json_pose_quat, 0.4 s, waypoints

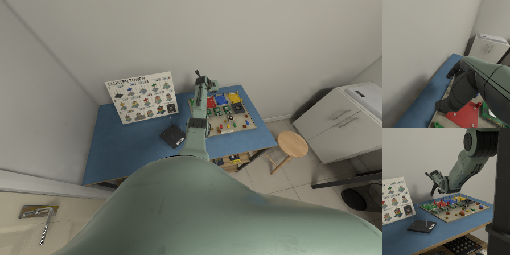R 855 -313 86, 47 7 -88, 15 -99 0, 51, tips 19 8 149, 19 104 150, 8 53 89, -13 48 80. Base. Camera 98 -14 793, 52 -11 -85, -20 -98 0
{"arm": {"position": [0.855, -0.313, 0.086], "rotation": [0.018, -0.967, -0.072, -0.244], "gripper": 0.051, "thumb": [0.019, 0.008, 0.149], "index": [0.019, 0.104, 0.150], "middle": [0.008, 0.053, 0.089], "ring": [-0.013, 0.048, 0.080]}, "base": [0.000, 0.000, 0.000]}

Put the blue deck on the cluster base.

{"arm": {"position": [0.856, -0.313, 0.062], "rotation": [0.018, -0.967, -0.074, -0.241], "gripper": 0.052, "thumb": [0.018, 0.008, 0.149]}}
